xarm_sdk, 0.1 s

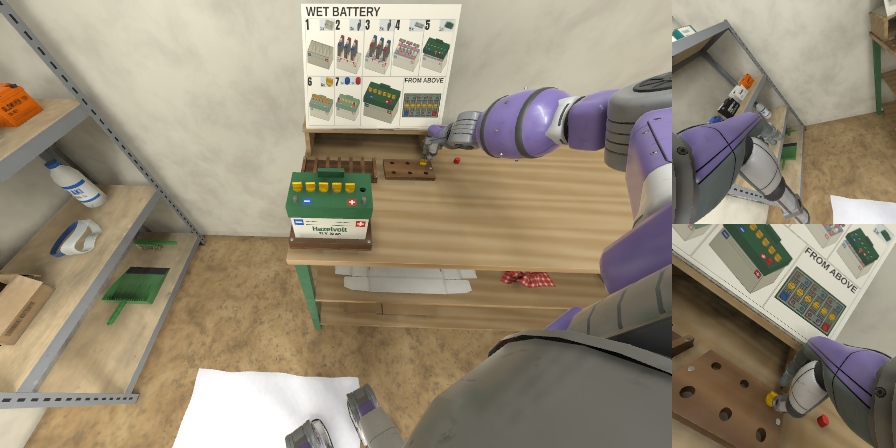R 541 -580 904, 18 -10 -98, 85 -48 21, 7, tips 15 31 124, 16 63 125, 6 44 74, -10 40 66. L 331 399 1095, 0 0 -100, -100 0 0, 96, tips 15 12 123, 21 -106 124, 4 -106 125, -13 -107 122. Base. Head -27 53. Camera 124 -34 1367, 53 -28 -80, -46 -89 0
right.set_servo_cartesian([541.4, -580.1, 904.0, 168.2, 0.0, 60.5])
right.set_gripper_position(64)
right.move_thumb(14.8, 30.9, 124.1)
right.move_index(15.7, 62.7, 125.0)
right.move_middle(6.0, 43.5, 74.2)
right.move_ring(-10.3, 40.3, 66.2)
left.set_servo_cartesian([331.0, 398.6, 1094.5, -179.9, -0.1, -90.0])
left.set_gripper_position(850)
left.move_thumb(15.1, 12.0, 123.1)
left.move_index(21.1, -105.7, 124.2)
left.move_middle(4.0, -106.2, 125.3)
left.move_ring(-12.5, -106.9, 121.5)
base.move(0.0, 0.0, 0.0)
head.move(-27.5, 53.4)

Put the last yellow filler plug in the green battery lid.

right.set_servo_cartesian([541.2, -580.5, 901.6, 168.2, 0.0, 60.4])
right.move_thumb(14.9, 31.0, 124.1)
right.move_index(15.5, 62.5, 124.9)
right.move_middle(5.7, 43.9, 73.9)
right.move_ring(-10.4, 40.3, 66.2)
left.set_servo_cartesian([331.0, 398.6, 1094.6, -179.9, -0.1, -90.0])
head.move(-27.4, 53.3)
